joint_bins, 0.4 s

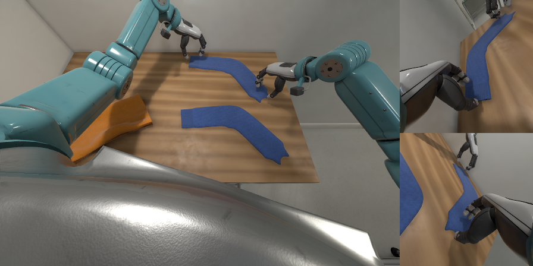R joints 65 36 -56 100 60 -66 7, 560 -113 886, 2 3 -100, 71 70 4, 47, tips 15 16 124, 21 78 125, 4 78 125. L joints 68 19 -24 55 59 -79 -44, 668 208 886, 2 -3 -100, -60 80 -3, 48, tips 15 -16 124, 21 -78 125, 4 -78 125. Torso joints 254. Base. Camera 147 17 1284, 39 12 -91, 30 -96 0

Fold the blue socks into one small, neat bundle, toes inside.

121 128 126 125 124 137 125 127 128 128 128 128 128 128 128 128 128 123 128 129 125 128 135 123 127 128 128 128 128 128 128 128 128 128 128 128 128 128
